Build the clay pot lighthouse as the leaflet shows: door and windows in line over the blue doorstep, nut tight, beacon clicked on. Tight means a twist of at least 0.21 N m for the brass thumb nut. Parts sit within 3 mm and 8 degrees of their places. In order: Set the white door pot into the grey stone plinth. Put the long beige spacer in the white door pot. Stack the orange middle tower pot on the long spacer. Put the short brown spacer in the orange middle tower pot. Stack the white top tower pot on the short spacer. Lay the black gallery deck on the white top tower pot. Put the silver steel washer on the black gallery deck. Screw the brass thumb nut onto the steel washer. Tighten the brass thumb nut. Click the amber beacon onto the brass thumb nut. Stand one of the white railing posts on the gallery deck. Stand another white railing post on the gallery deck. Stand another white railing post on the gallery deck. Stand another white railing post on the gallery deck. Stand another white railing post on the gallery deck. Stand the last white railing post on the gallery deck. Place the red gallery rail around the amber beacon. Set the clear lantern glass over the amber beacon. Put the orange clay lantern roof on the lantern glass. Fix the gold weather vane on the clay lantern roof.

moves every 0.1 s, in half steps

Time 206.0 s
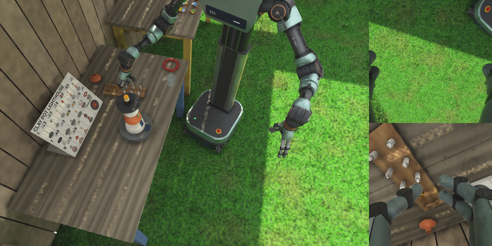C560 R408826505478598498445486418021t500480646i512519647m488519646e473757565 L615779383499600500498500600126t500579643i512422644m488422644e652734452

R484572557
R486560543499502504500
R487548530499502504500
R492534518499502504500
R494520508
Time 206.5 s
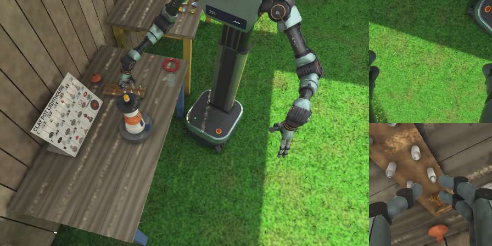C560 R404841516474597498443483419021t500480646i512519647m488519646e474757568 L615779383499600500498500600126t500579643i512422644m488422644e652734452

R499506503
hold
hold
hold
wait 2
R502500499
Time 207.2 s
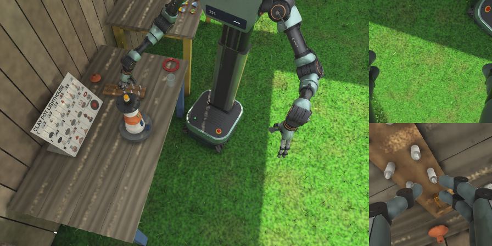C560 R404843516474596498443483419021t500480646i512519647m488519646e474757567 L615779383499600500498500600126t500579643i512422644m488422644e652734452

hold
hold
R499500503
R496512501
R492526501
R489538500
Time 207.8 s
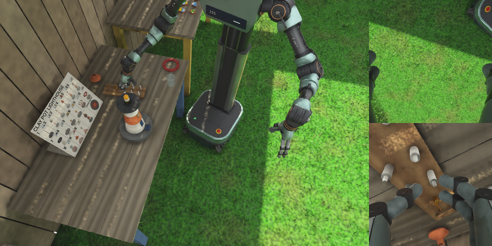C560 R403846516474596498443483419021t500480646i512519647m488519646e473757564 L615779383499600500498500600126t500579643i512422644m488422644e652734452

R487542500
R490532501
R494518502
R499508503
R501500502
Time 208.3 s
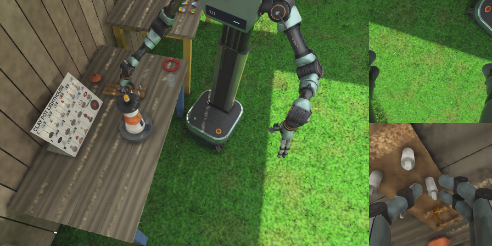C560 R400854515474596498443483419021t500480646i512519647m488519646e470754556 L615779382499600500498500600126t500579643i512422644m488422644e652734452

hold
Rt500505500i500496500m500496500
Rt500506500i500495500
Rt500506500i500495500m500495500
Rt500506500i500495500m500495500
